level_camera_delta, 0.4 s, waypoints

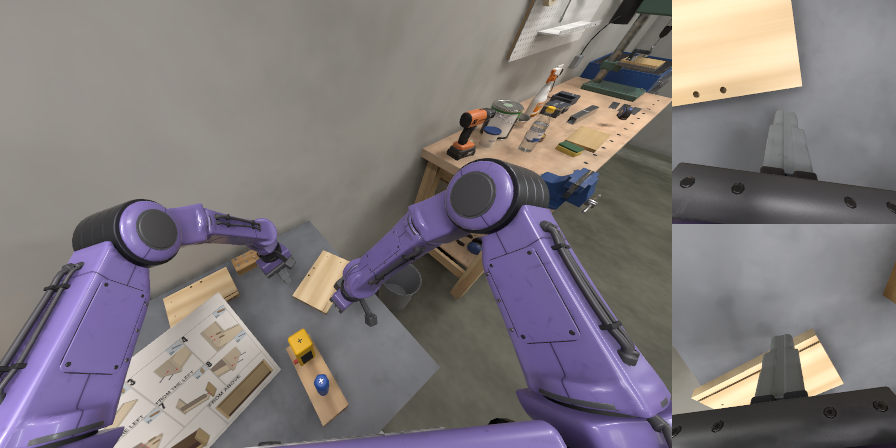R 15 708 310, -22 97 11, -73 -9 -68, 0. L -165 708 397, 22 97 -12, -73 8 -68, 0. Base. Camera 764, 0 74 67, 100 0 0

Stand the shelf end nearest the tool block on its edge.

R492535503 L507535495501500500500 B500500500
